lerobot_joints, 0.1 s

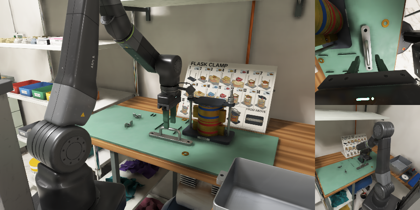R joints 24 28 99 0 53 84, 416 -230 85, 0 0 -100, -95 30 0, 46. Torso joints 482. Base. Camera -401 -358 448, 92 20 -33, 20 -98 -2
{"j1.pos": 23.8, "j2.pos": 28.2, "j3.pos": 98.7, "j4.pos": -0.3, "j5.pos": 52.9, "j6.pos": 83.8, "grip.pos": 42, "t1.pos": 482.4, "forward.pos": 0.0, "left.pos": 0.0, "turn_left.pos": 0.0}

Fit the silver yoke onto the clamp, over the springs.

{"j1.pos": 23.8, "j2.pos": 31.0, "j3.pos": 100.0, "j4.pos": -0.3, "j5.pos": 48.9, "j6.pos": 83.8, "grip.pos": 42, "t1.pos": 482.3, "forward.pos": 0.0, "left.pos": 0.0, "turn_left.pos": 0.0}
